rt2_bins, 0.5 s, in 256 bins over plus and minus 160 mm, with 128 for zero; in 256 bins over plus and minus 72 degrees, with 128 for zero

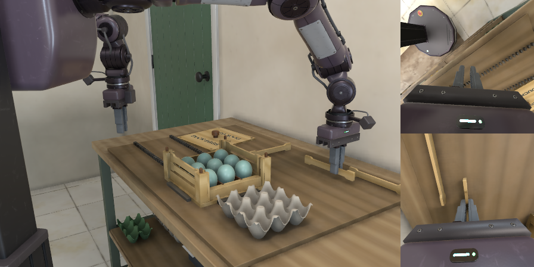R 364 -645 44, 0 -1 -100, -66 76 -1, 5. L 396 -41 136, 0 0 -100, 100 -4 0, 13. Base. Camera -599 -469 416, 94 18 -28, 18 -98 -3

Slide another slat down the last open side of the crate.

0 91 208 199 129 128 195 255 127 128 128 128 128 128 225 128 128 128
